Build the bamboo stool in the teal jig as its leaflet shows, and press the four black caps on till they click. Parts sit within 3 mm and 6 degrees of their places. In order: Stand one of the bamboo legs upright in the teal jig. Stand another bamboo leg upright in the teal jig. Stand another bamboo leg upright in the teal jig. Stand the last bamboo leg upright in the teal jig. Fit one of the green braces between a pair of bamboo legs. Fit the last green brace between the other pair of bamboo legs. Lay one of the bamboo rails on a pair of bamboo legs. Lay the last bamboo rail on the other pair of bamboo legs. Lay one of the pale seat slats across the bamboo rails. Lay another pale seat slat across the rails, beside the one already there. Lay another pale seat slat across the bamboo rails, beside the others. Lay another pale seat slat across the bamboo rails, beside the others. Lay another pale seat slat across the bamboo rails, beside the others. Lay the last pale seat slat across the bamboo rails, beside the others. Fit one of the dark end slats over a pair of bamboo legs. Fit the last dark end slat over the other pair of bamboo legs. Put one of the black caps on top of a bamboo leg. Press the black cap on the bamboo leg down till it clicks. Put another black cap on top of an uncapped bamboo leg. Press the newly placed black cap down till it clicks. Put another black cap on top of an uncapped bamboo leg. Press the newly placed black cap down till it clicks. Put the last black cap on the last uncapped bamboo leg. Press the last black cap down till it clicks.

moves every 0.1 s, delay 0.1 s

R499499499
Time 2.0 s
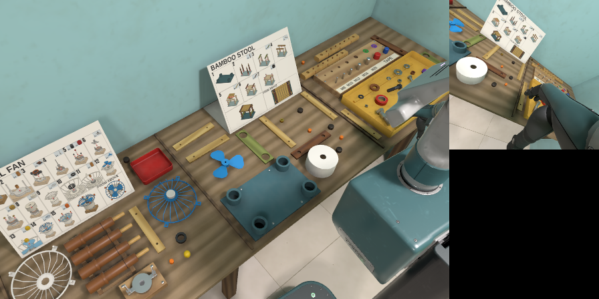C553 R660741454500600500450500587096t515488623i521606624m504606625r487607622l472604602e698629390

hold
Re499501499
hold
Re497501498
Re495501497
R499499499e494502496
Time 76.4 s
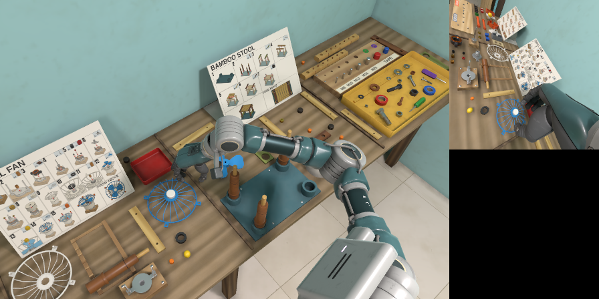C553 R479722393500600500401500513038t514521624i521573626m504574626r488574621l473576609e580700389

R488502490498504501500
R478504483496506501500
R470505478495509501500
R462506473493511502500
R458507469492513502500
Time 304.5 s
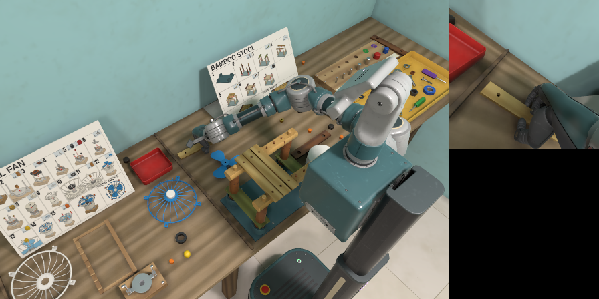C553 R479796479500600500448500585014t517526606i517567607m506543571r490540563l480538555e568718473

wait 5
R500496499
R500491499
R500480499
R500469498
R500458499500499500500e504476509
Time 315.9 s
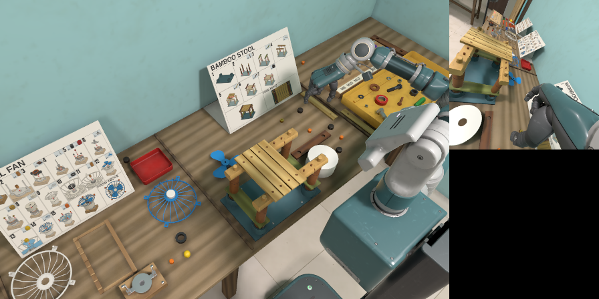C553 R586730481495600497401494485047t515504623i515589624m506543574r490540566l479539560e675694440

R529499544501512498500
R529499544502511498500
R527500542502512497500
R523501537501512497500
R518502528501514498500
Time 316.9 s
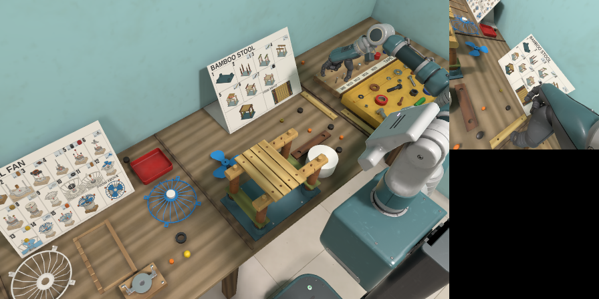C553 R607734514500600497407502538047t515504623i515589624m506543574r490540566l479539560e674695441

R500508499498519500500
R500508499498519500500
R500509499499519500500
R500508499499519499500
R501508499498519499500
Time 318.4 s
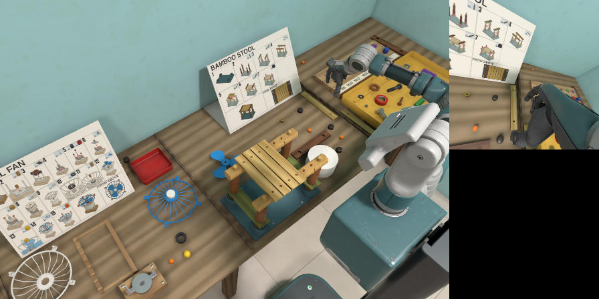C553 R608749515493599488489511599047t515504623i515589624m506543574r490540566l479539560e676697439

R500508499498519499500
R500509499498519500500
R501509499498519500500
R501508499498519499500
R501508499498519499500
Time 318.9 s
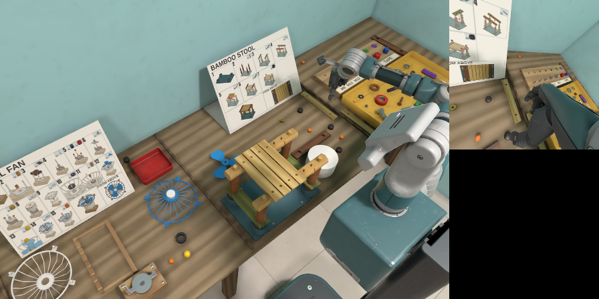C553 R608754515489599487524515596047t515504623i515589624m506543574r490540566l479539560e671698443

R500508500498519499500
R500508499498519499500e488492509
R500508499498519499500e487488509
R501507500498519500500
R501509499498519500500
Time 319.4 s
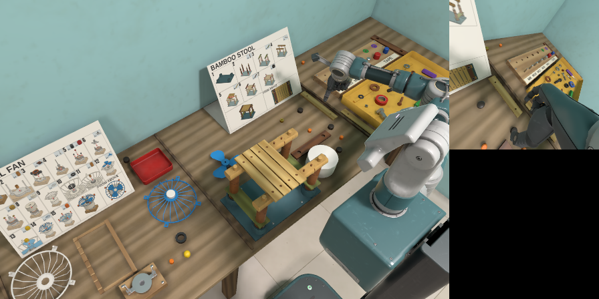C553 R608758515486598488556518580047t515504623i515589624m506543574r490540566l479539560e665697447

R501509499498519499500
R500509499498519499500
R500510499498518500500
R501516499498516500500
R501522499499513499500
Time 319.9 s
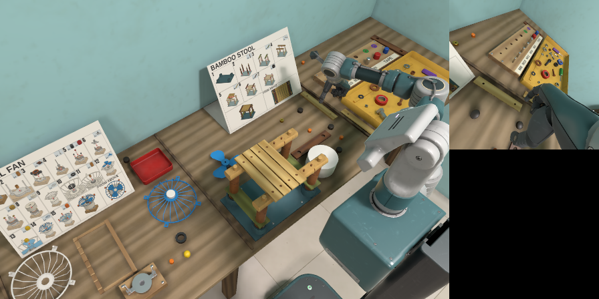C553 R608764516482598489581521556047t515504623i515589624m506543574r490540566l479539560e658699451

R500527498499508499500
R499529498500504500500e490508504
R500524498500502500500
R500515499
R500507498
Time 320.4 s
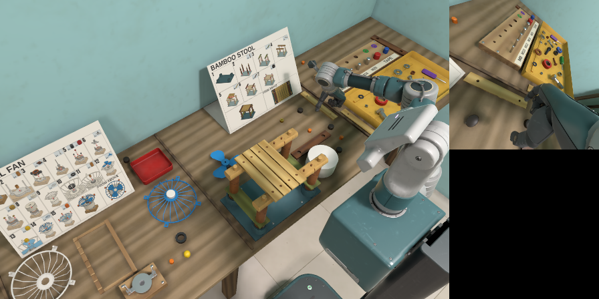C553 R608779516482598490587521546047t515504623i515589624m506543574r490540566l479539560e653703453

R500502498
hold
hold
R501503499
R501509498
R501514498
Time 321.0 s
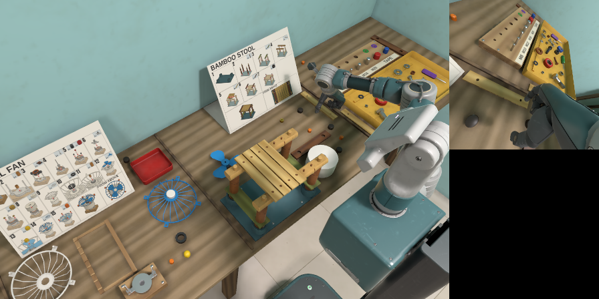C553 R609780516482598490586521546047t515504623i515589624m506543574r490540566l479539560e653704453

R501515498
R501512498
R500507498
hold
hold
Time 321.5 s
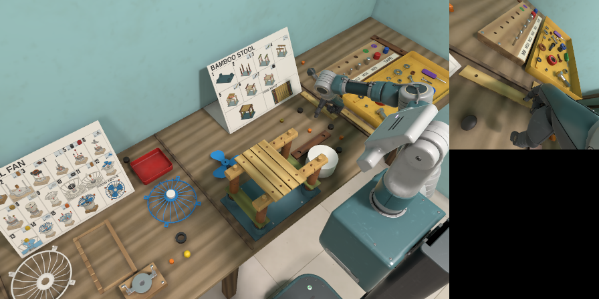C553 R609787516482598490586521546047t515504623i515589624m506543574r490540566l479539560e651707453

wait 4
R499499498
hold
hold
hold
R500500499
R500502499
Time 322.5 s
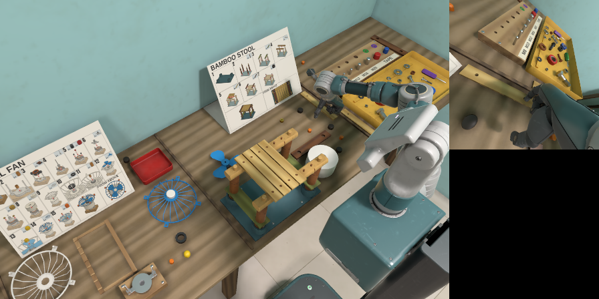C553 R609787516482598490586521546047t515504623i515589624m506543574r490540566l479539560e651707453

R500504498
R500504498
R500499498
hold
R500499499
hold
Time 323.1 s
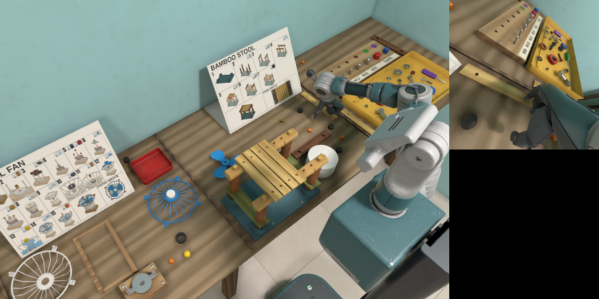C553 R609788515482598490586520546047t515504623i515589624m506543574r490540566l479539560e651707453

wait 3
R499500498
R498501498
R496502496
R493502493
R490502490500500501500
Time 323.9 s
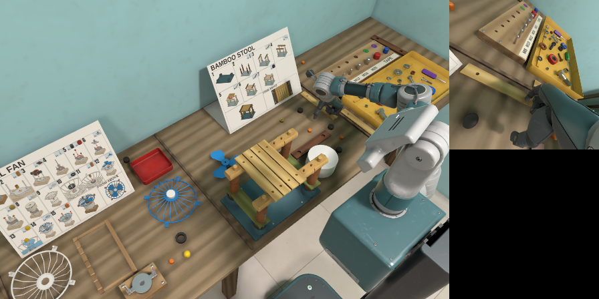C553 R608788515482598491587520546048t515504623i515591624m506543574r490540566l479539560e651707453

R488501489i501497501
R488501489i501495501
R488501489
R490501491i500495501
R493501493t499500500i500495501
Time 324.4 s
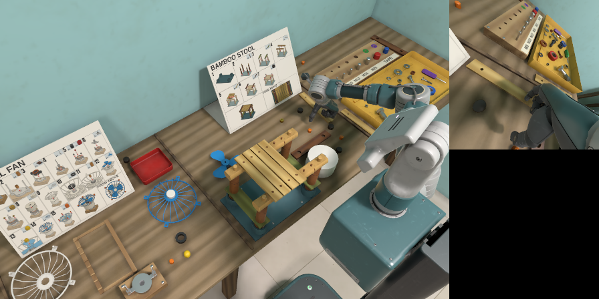C553 R603788511482598491587520546048t515504623i515591624m506543574r490540566l479539560e650708453

R496501495i500495500
hold
hold
hold
R500495499500500500500t501500500i500499500
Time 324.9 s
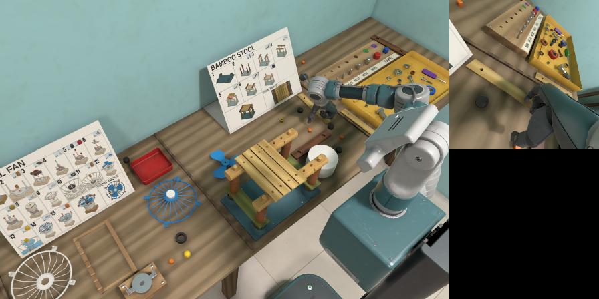C553 R601788510482598491587520546046t514504623i515588624m506543574r490540566l479539560e649708453

R499491500t501503495i500501500
R501486507501500498500t501509488
R503485515503500495500t501511484i500502500
R504491526505500491500t501511488
R505499532506500489500t499501500i500497498
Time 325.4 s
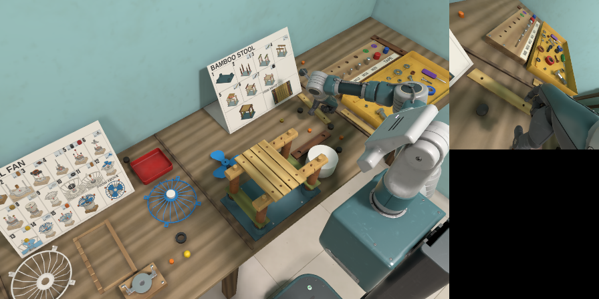C553 R602783515487599493587515546036t516515610i515588624m506543574r490540566l479539560e648707454

R504502527505501490500t499500503i501492496m500500499r500500499l500500499
R504502517504501493500t500504498i500496493m500500501r500500501l501500500
R503501508t500501495i500494486
Ri500493488r500500501
Rt500499499i501492492
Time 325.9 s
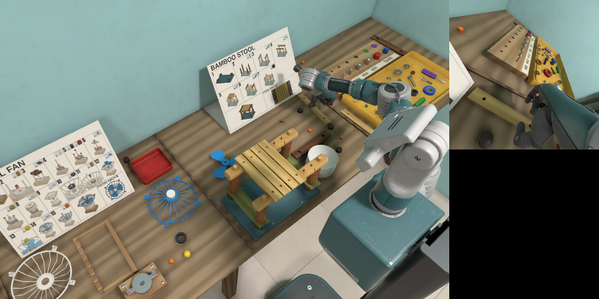C553 R605784526500600499589501546028t516519607i515579613m506543574r490540566l479539560e637709456

Rt501503500i501497498
Ri501497499
Rt500502499i500497499m500500499r500500499
Rt500499500i500499500r499500500
Rt500501499i500497499r500500499l500500499
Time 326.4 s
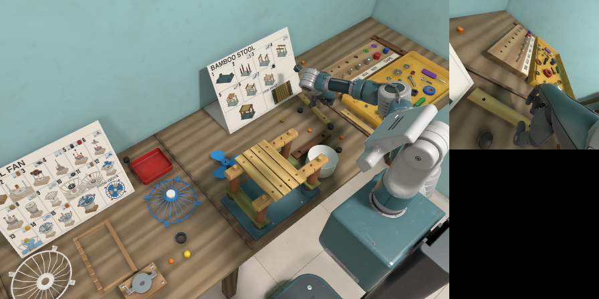C553 R605784526500600500589501546023t516520606i517572608m506543574r490540566l479539560e637709456

Rt500501500i500501500r500501500l499500500
Rm500500501r500501500
Rr500500501
Rl501500500
R500500498
R499506498501499500500
R498513498501498499500
R498521498500497499500
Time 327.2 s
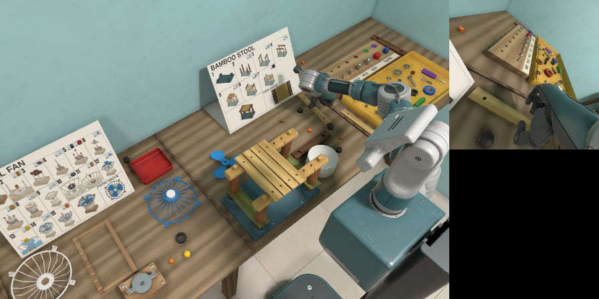C553 R605786526500600500588500547022t516521606i517573607m506543575r490540567l479539560e637709456

R499524497500497500500
R500519498
R500511498e494504500
R499504498
hold
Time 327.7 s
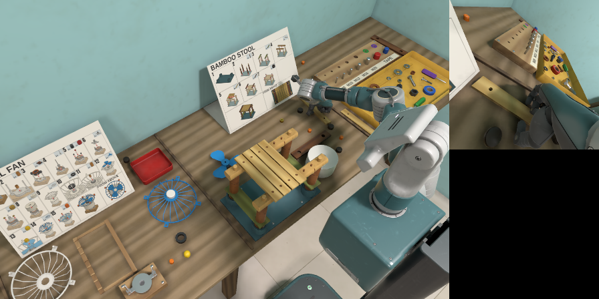C553 R604796525500600500587500550022t516521606i517573607m506543575r490540567l479539560e634714456

hold
hold
R500501499
R500503499
R500504498
R500499498
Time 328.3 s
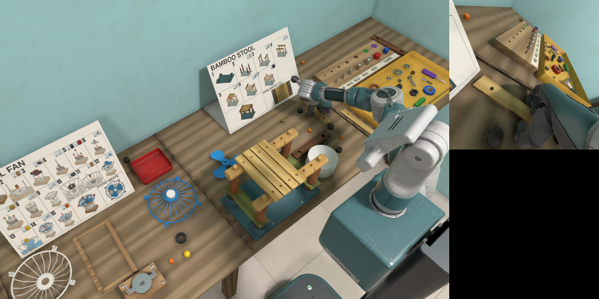C553 R604797526500600500587500550022t516521606i517573607m506543575r490540567l479539560e633714456

Ri500500501
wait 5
R500499498t501505500i500495500
R500498498
Ri501495500
Ri500495500
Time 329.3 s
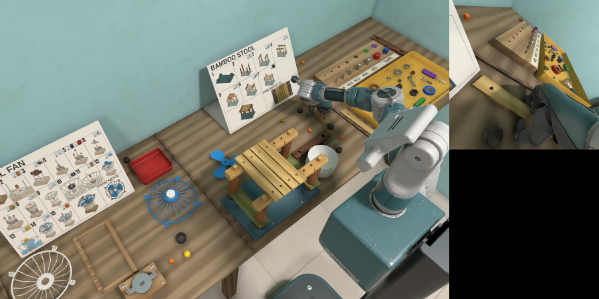C553 R604796525500600500587500550017t517525606i517569608m506543575r490540567l479539560e634714456

Rt499498500i500499500m500500499r500500499
Rt500500499i501497499m500500498r500500498l500500499
Rt500504498i501496497m500500497r500500497l500500497
Rm500500497r500500497
Ri500496498m500500497l501500498
Rl501499499
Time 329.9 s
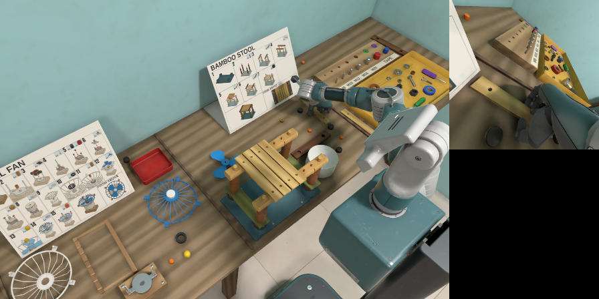C553 R604796526500600500587500550015t517526606i518567607m506543572r490540564l479539557e634714456

Rl501499499
Rl501499499
Rl501499498
hold
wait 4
R500495499
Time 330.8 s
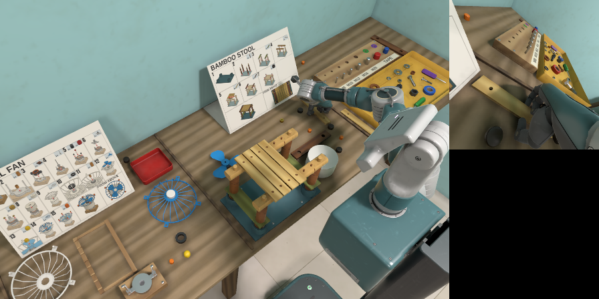C553 R604796526500600500587500550014t517526606i517567607m506543570r490540563l480538555e634714456

R500490499
R500479499
R500469498
R500458498
R500451498500499500500
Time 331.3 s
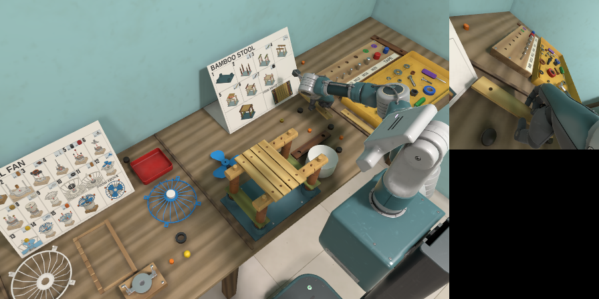C553 R604786525500600500587500550014t517526606i517567607m506543570r490540563l480538555e637710456

R499449497500497500500e513479500
R498453495500493500500e514479499
R496459492500489499500e514482498
R495464490500485499500
R495467489500482500500
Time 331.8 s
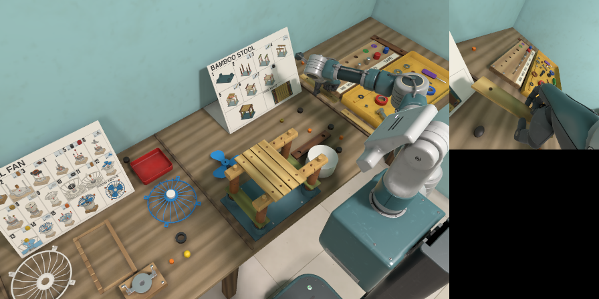C553 R602760523500600501578499563014t517526606i517567607m506543570r490540563l480538555e647698455

R495469488500481500500
R494470488500481500500
R493470488500481500500
R493470488500481500500
R494469488500481500500
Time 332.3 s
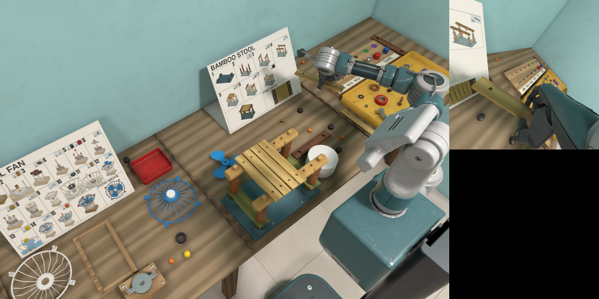C553 R600746518500600501554499584014t517526606i517567607m506543570r490540563l480538555e656694452

R495470488499481500500
R494471487499480500500
R492474485500480500500
R491478483500481500500e513493492
R489485479500481500500
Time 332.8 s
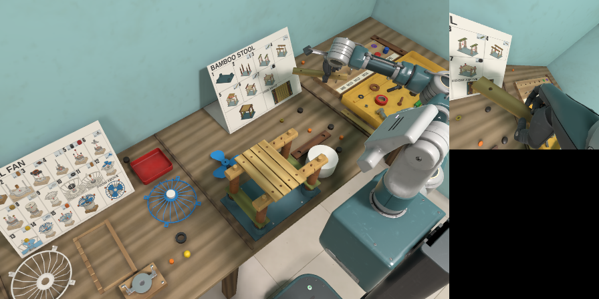C553 R596730510500600500516500599014t517526606i517567607m506543570r490540563l480538555e665690447

R487491475500481500500
R486496472500481500500
R485498471500481501500
R485499471500481500500
R485500471499481500500
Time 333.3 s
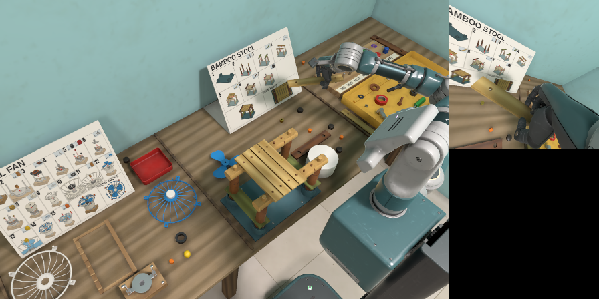C553 R589728498500600501484499599014t517526606i517567607m506543570r490540563l480538555e669690444

R484500471499480500500
R484499471500480500500
R485499470500481500500
R485500470500481500500
R485500471499481501500
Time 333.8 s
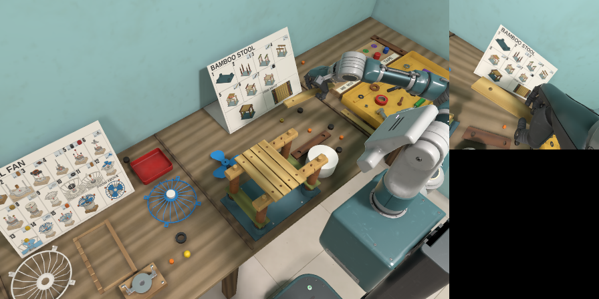C553 R580728481501600501447500585014t517526606i517567607m506543570r490540563l480538555e673691442

R484499471499481501500
R484499470500481500500
R485499470500480500500
R485499471500480500500
R485499471500481500500e496497502
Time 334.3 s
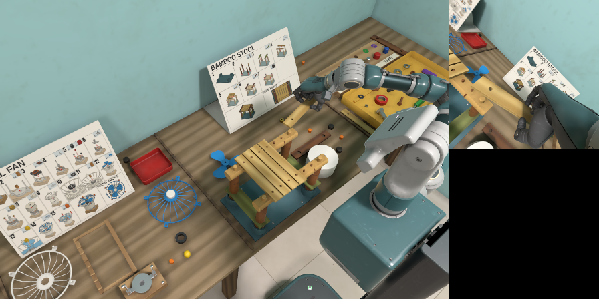C553 R571728466500600501420500560014t517526606i517567607m506543570r490540563l480538555e672692442

R484500471499481500500e496496503
R484500470499481500500
R485500471500481500500
R485499471500480500500
R486500473500481501500
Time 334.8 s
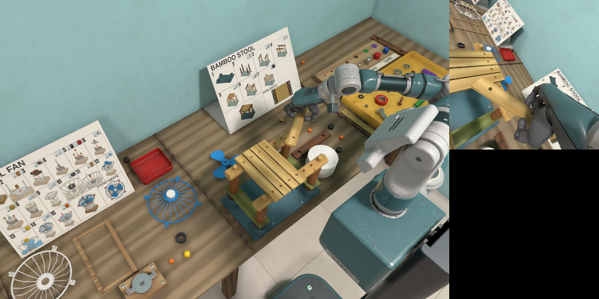C553 R564728453501600500405500531014t517526606i517567607m506543570r490540563l480538555e669690445

R487501475499481502500
R490503479499481502500
R491503482499481503500
R492504484499481504500
R494505486498481504500
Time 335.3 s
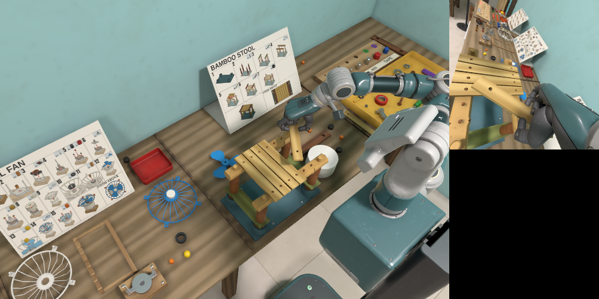C553 R558729442497600499400497496014t517526606i517567607m506543570r490540563l480538555e664691447

R494505487498482504500
R494505488499482505500e495503502
R494505487499481505500e493503503
R494506487498481504500e492503503
R494507487498482504500e491507505
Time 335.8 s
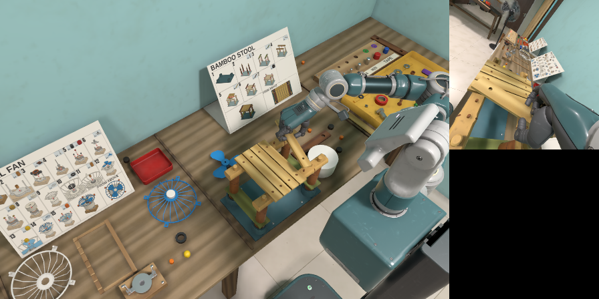C553 R554732435490599494408488462014t517526606i517567607m506543570r490540563l480538555e661693449

R494508489499484504500
R496511491499487503500
R497512493500491502500
R498511495500495501500
R499509497
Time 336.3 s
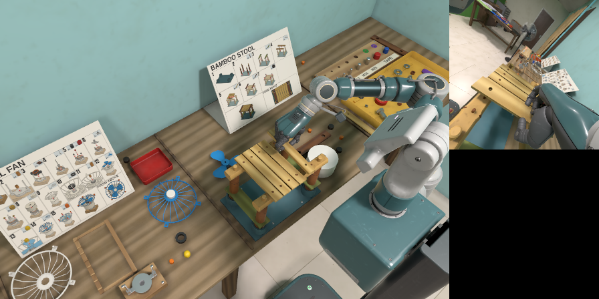C553 R552738431486598489421483441014t517526606i517567607m506543570r490540563l480538555e656697452

R500505498
hold
hold
R499500498
R499502499499499499500
R499504499499499497500
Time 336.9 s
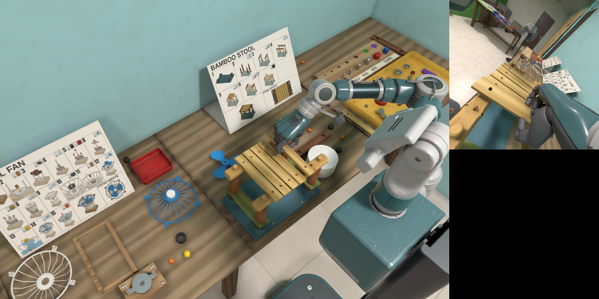C553 R551740431486598489421482441014t517526606i517567607m506543570r490540563l480538555e656698452

R499505499499499497500
R500505499499499498500
R500505499
R500505499
R500504498
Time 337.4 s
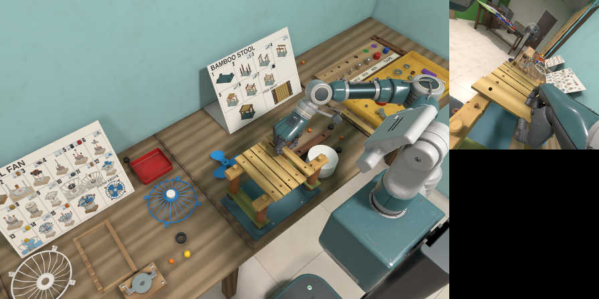C553 R551742431490599487422484440014t517526606i517567607m506543570r490540563l480538555e654699453

R500504498
R500504498
R500500498l499500500
R500499499i501496499
hold
